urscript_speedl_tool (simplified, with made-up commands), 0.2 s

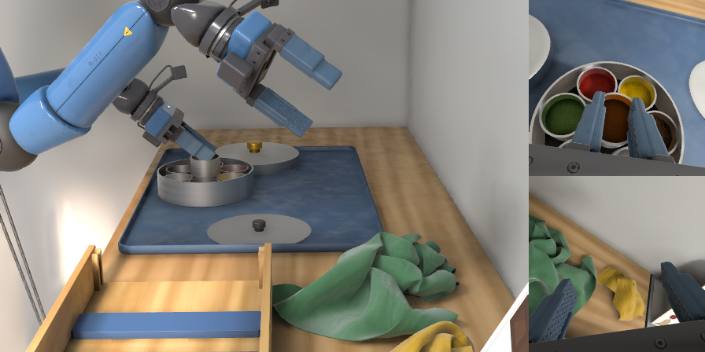R 56 210 1064, 79 57 -24, 31 -69 -65, 94. L -115 407 1588, 77 64 2, 2 0 -100, 28. Camera 491, -1 27 96, 100 2 0

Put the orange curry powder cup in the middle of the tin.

right: speedl(in_tool([0.000, 0.000, 0.000, 0.00, 0.00, 0.00]), a=5)
right: rq_move(0)
left: speedl(in_tool([-0.009, 0.000, 0.009, 0.00, 0.00, 0.00]), a=5)
left: rq_move(174)
